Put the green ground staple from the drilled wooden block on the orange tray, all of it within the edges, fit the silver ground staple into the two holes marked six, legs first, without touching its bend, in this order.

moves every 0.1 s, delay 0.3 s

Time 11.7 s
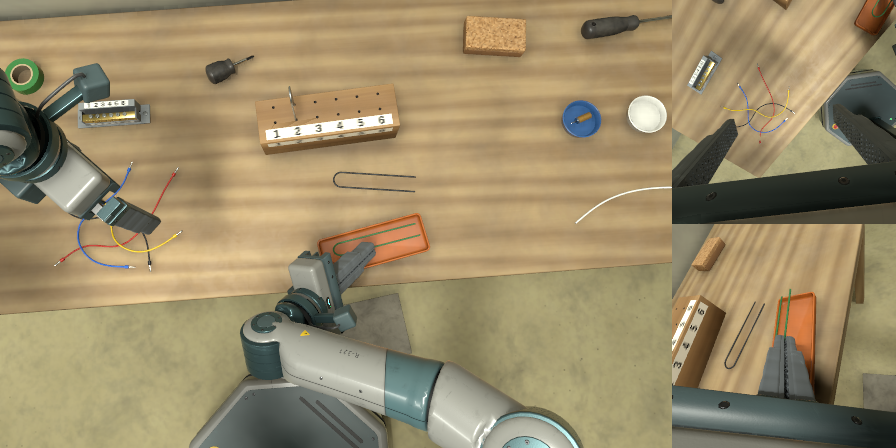C581 R514725276552566554522551417002e551646212 L429665287500600500577500436128e357602243

R498516499e498522499
R499510499e499515499
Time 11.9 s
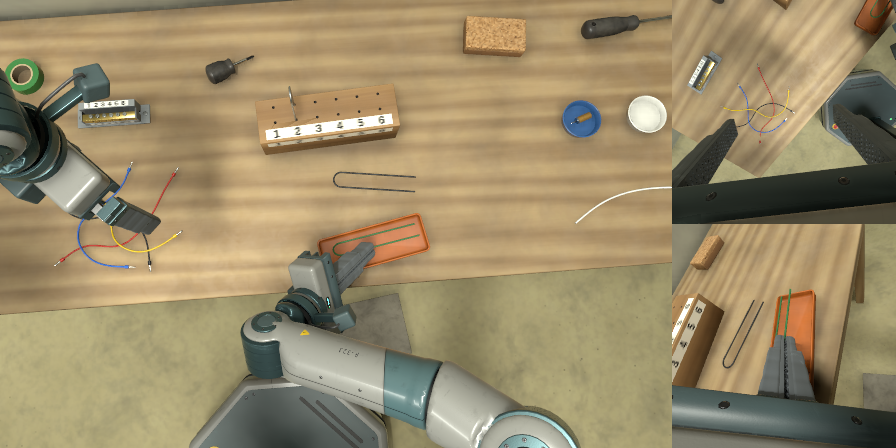C581 R513728276552566554522550417002e551649212 L429665287500600500577500436128e357601243

R499505499
hold
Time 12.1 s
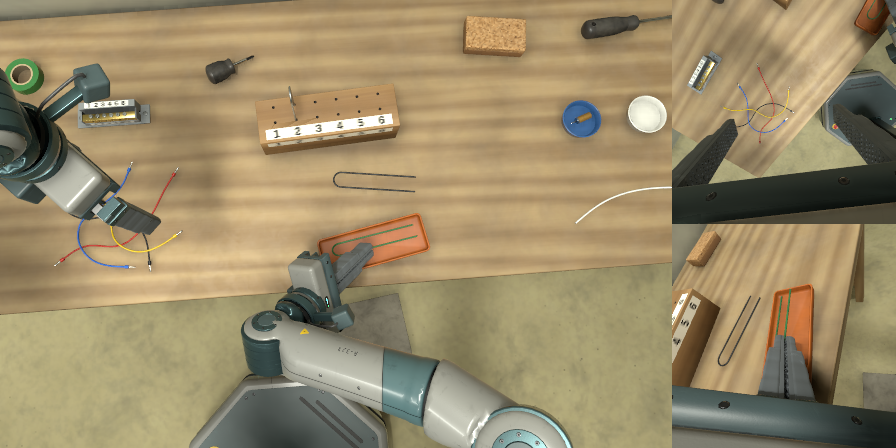C581 R513731276552566554522550417002e551653212 L429665287500600500577500436128e357602243

hold
hold
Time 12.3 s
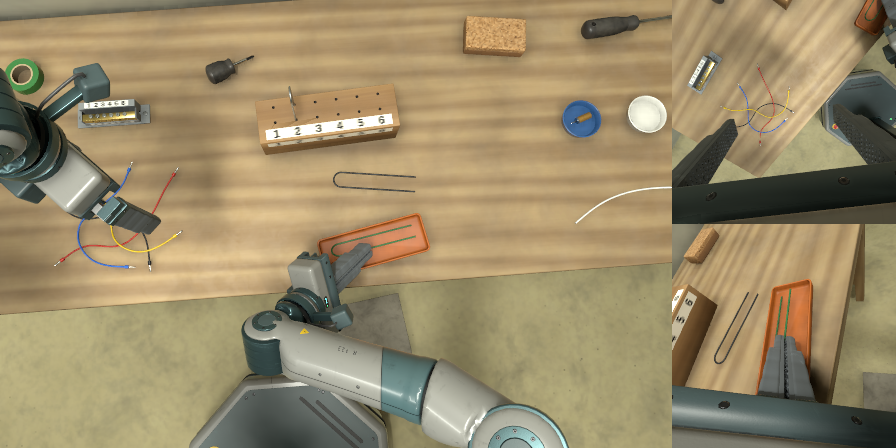C581 R513732276552566554522550417002e551654211 L429665287500600500577500436128e357601243

R500499499500500499510
R500499499500500499508
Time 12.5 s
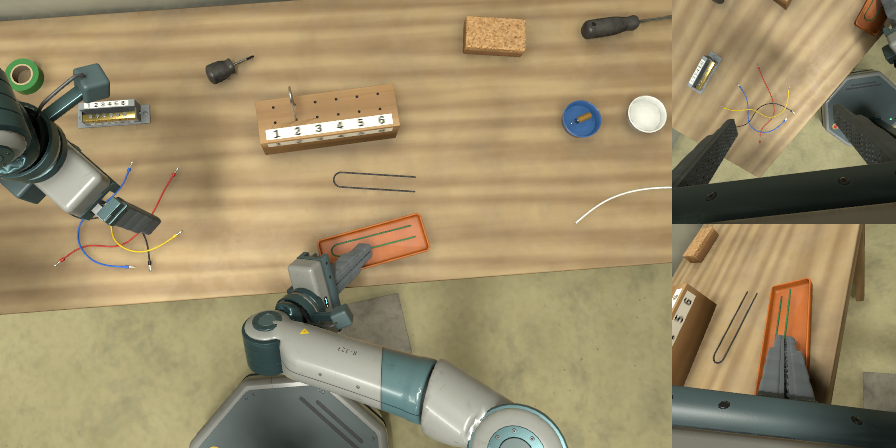C581 R513733276552566554522551417002e551655211 L429665287500600500577500436128e357602243

hold
hold
hold
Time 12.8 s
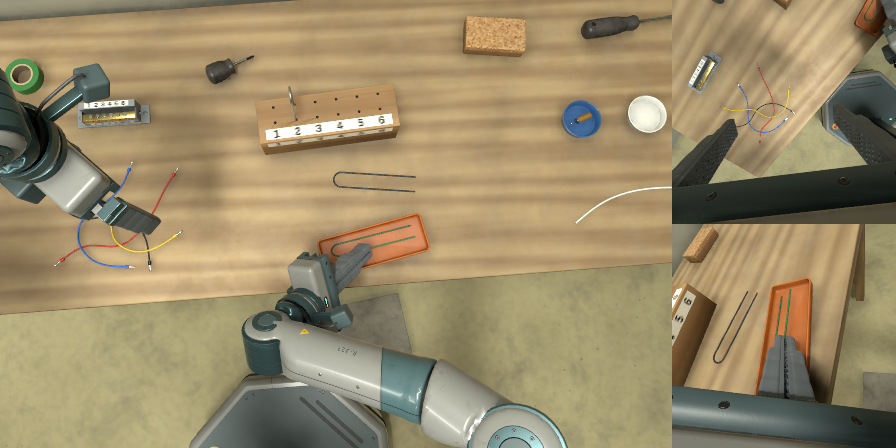C581 R513733276552566554523550417012e550655212 L429665287500600500577500436128e357602243

hold
R501496496
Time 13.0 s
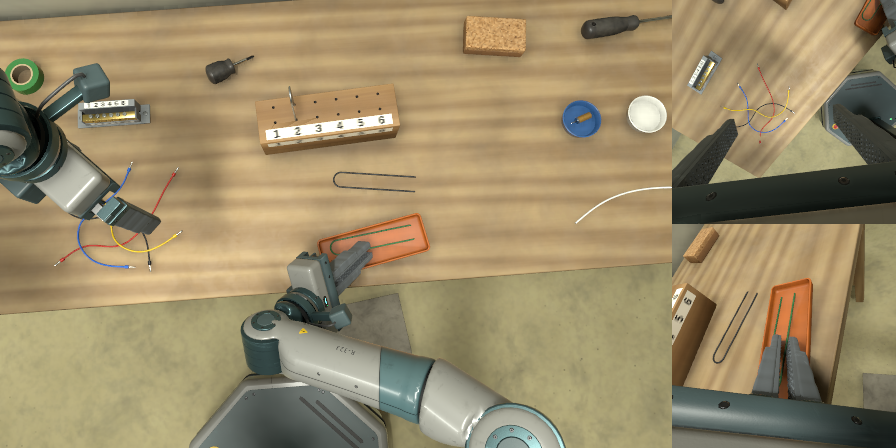C581 R513733276553566554523550417009e550655212 L429665287500600500577500436128e357602243

R501492495
R502484492
R503476490 L501499499
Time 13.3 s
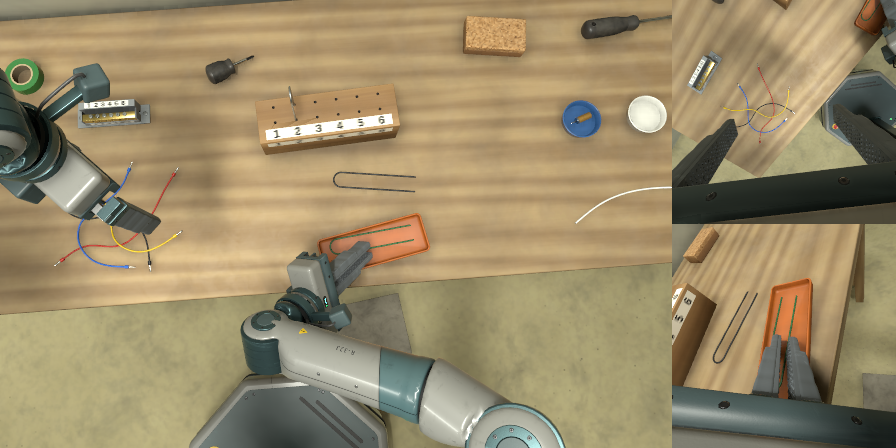C581 R513733276553566554523550417009e550655212 L429665287500600500577500436128e357602243

R505463490500500501500 L504502502501502498500
R507451493 L509506507503504496500
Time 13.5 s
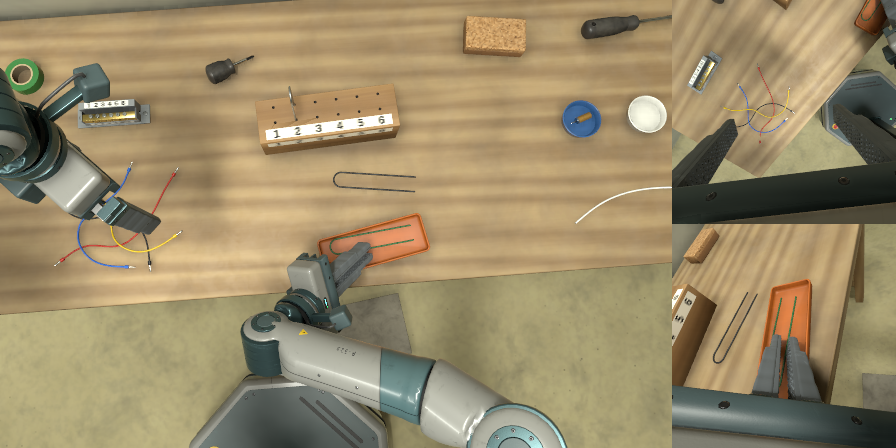C581 R513731275553566554523550417009e551653211 L429665287500600500577500436128e357602243

R511449495 L517515516505508492500
R515453496 L524522524506511489486
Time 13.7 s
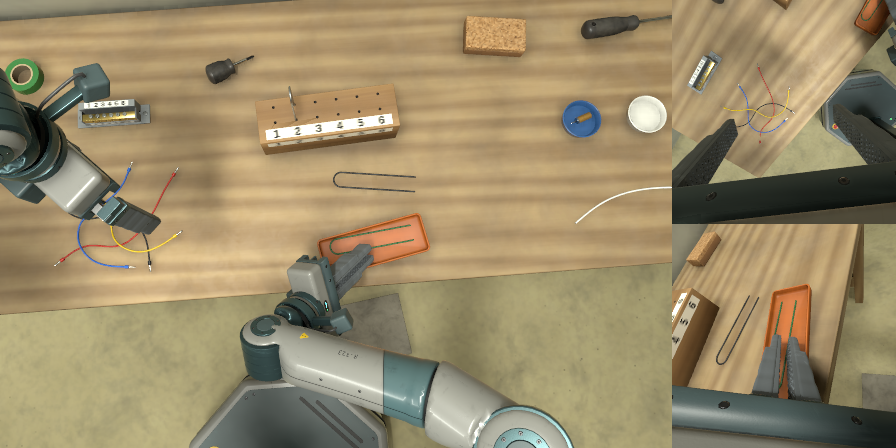C581 R513727274552566554523550417009e553650211 L429665288500600500577500436128e357602243

R518458496 L530528530508513486500
R521459496 L534530534509515485488
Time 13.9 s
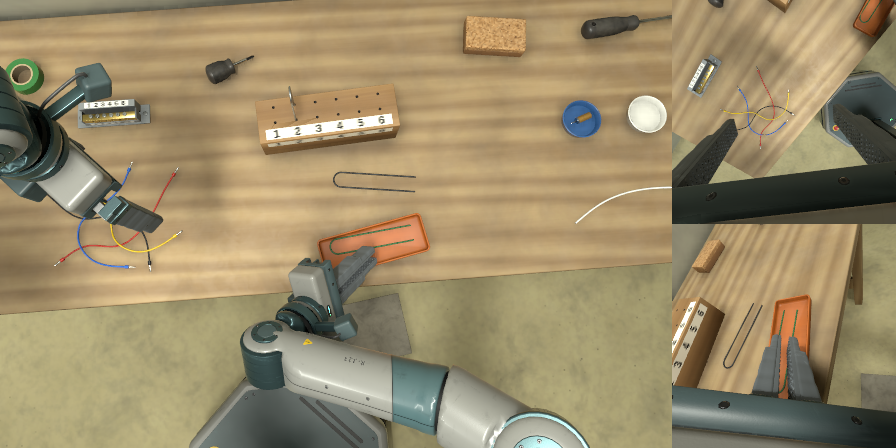C581 R515718273552566554522551417009e557644210 L431667289503600501575499434128e356605245

R529456495 L536530534509516484500
R539452493e535466482 L536530534510516484488
